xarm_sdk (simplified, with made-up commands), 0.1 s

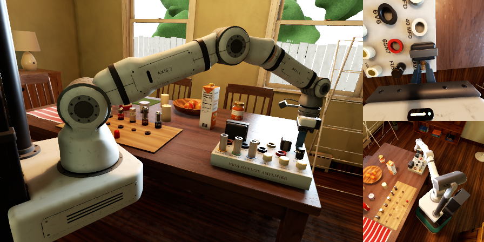R 722 -301 79, 1 1 -100, 91 41 2, 11. Base. Camera -117 -536 400, 65 69 -32, 74 -67 6
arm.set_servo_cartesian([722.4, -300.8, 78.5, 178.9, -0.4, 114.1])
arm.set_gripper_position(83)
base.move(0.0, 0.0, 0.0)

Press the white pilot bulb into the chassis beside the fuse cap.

arm.set_servo_cartesian([722.6, -300.9, 78.2, 178.9, -0.4, 114.1])
arm.set_gripper_position(176)
base.move(0.1, 0.0, 0.0)
